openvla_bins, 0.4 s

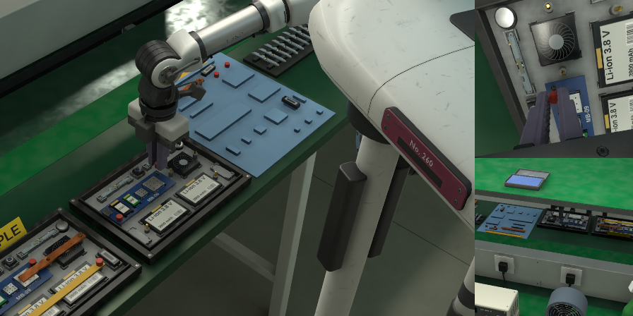R -151 5 1462, -8 74 67, 77 47 -43, 11. Base. Camera 1040, 7 -74 -67

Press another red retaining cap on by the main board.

127 132 133 128 128 128 0 128 128 128
